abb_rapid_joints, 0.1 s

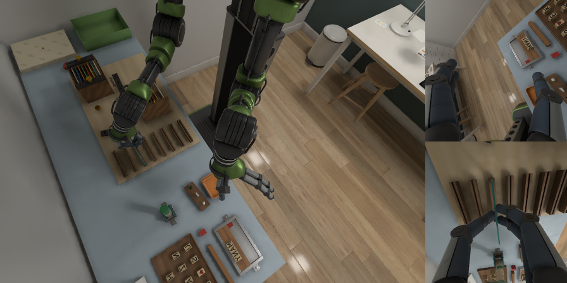R joints -41 24 69 -25 -67 -133, 536 125 116, -8 0 -100, -100 2 8, 0, tips 0 -8 145, 12 7 147, -12 7 146. L joints 38 0 133 0 -110 91, 336 536 319, -18 68 -71, 67 -45 -59, 126, tips 0 75 145, 12 -74 147, -12 -74 147. Torso joints 751. Base. Camera 521 545 917, -30 -30 -91, -83 55 9
T_ROB_R: MoveAbsJ [-40.8,23.7,69.4,-25.0,-67.1,-133.4], vmax, fine, tool0;
T_ROB_R: g_MoveTo 0.0;
T_ROB_R: Set_thumb [0.0,-8.2,144.8];
T_ROB_R: Set_index [11.5,6.8,146.9];
T_ROB_R: Set_middle [-11.5,7.3,145.9];
T_ROB_L: MoveAbsJ [38.2,-0.4,132.9,0.0,-110.5,90.8], vmax, fine, tool0;
T_ROB_L: g_MoveTo 126.1;
T_ROB_L: Set_thumb [0.0,75.2,145.4];
T_ROB_L: Set_index [11.5,-74.1,146.5];
T_ROB_L: Set_middle [-11.5,-74.1,146.5];
Set_torso [751.1];
Set_base [0.0,0.0,0.0];

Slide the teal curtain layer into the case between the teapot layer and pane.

T_ROB_R: MoveAbsJ [-40.8,23.5,76.9,-23.9,-73.8,-136.6], vmax, fine, tool0;
T_ROB_R: Set_thumb [0.0,1.8,140.8];
T_ROB_R: Set_index [11.5,-3.0,142.5];
T_ROB_R: Set_middle [-11.5,-0.5,143.3];
T_ROB_L: MoveAbsJ [38.2,-0.4,133.0,0.0,-110.5,90.8], vmax, fine, tool0;
Set_base [0.0,-0.1,0.0];
